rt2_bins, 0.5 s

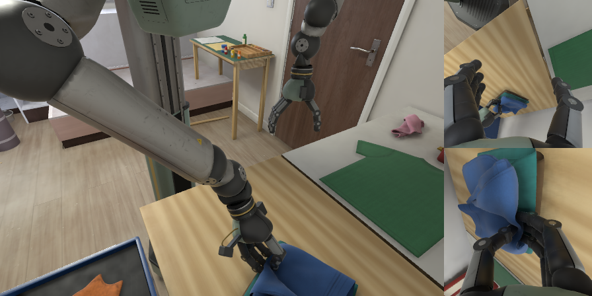R 514 -317 55, 53 -4 -85, -85 4 -53, 5, tips 0 -9 143, 23 4 144, 0 14 147, -23 6 145. L 415 42 207, 10 -15 -98, 87 50 1, 122, tips 0 71 145, 23 -69 147, 0 -69 146, -23 -69 147. Base. Camera 580 -618 594, -44 67 -59, 84 55 0

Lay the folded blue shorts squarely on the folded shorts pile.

0 125 128 131 128 128 128 227 128 111 134 128 139 131 128 137 131 128 138 130 128 128 128 128 128 128 10 128 128 128 128 128 128 128 128 128 128 128 128 128 128 128
